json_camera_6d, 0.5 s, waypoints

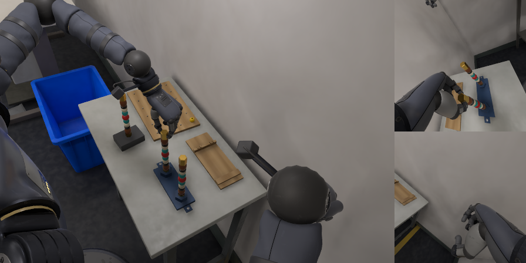R 184 155 565, -6 67 74, 78 -43 45, 21, tips 16 22 106, 17 73 107, 6 44 74, -10 40 66, -22 39 59. L -98 4 901, -8 68 73, -83 -44 33, 8, tips 16 -30 124, 16 -61 126, 6 -44 63, -10 -42 56, -22 -41 51. Base. Camera 895, 6 -67 -74
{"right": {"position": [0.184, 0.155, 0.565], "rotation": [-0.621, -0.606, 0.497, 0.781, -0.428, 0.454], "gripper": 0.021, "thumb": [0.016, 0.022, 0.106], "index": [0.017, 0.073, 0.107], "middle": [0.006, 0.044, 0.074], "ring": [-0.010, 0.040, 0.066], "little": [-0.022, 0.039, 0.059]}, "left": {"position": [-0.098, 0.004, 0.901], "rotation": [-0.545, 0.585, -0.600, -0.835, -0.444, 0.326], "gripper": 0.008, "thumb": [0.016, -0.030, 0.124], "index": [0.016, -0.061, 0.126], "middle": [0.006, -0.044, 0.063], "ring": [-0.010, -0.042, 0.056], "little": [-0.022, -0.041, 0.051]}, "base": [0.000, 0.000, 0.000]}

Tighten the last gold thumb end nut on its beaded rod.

{"right": {"position": [0.185, 0.155, 0.566], "rotation": [-0.621, -0.606, 0.497, 0.781, -0.428, 0.454], "gripper": 0.021, "thumb": [0.016, 0.023, 0.106], "index": [0.017, 0.073, 0.107], "middle": [0.006, 0.044, 0.073], "ring": [-0.010, 0.040, 0.065], "little": [-0.021, 0.039, 0.059]}, "left": {"position": [-0.098, 0.004, 0.902], "rotation": [-0.994, 0.018, -0.112, -0.089, -0.736, 0.671], "gripper": 0.000, "thumb": [0.015, -0.041, 0.120], "index": [0.017, -0.050, 0.122], "middle": [0.006, -0.045, 0.062], "ring": [-0.010, -0.044, 0.055], "little": [-0.021, -0.041, 0.051]}, "base": [-0.001, 0.000, 0.000]}
